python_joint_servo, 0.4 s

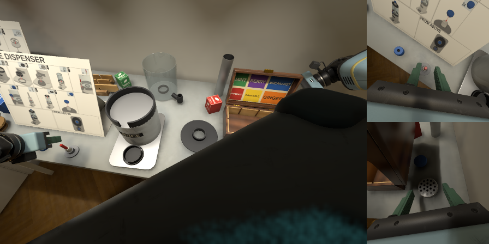R joints 100 82 -125 43 -11 82 -127, 339 -668 55, 32 63 -71, 89 -45 -1, 72. L joints 89 57 -77 114 -127 64 47, 549 251 115, 53 -14 -84, -25 -97 0, 33. Torso joints 444. Base. Camera 154 -34 544, 49 -27 -83, -48 -88 0
right.servo_j([1.744, 1.434, -2.189, 0.752, -0.195, 1.436, -2.223])
right.gripper.move(0.072)
left.servo_j([1.553, 1.003, -1.351, 1.992, -2.225, 1.116, 0.812])
left.gripper.move(0.033)
torso.move(0.444)
base.move(0.000, 0.000, 0.000)

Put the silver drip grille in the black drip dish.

right.servo_j([1.731, 1.447, -2.181, 0.861, -0.201, 1.328, -2.207])
right.gripper.move(0.032)
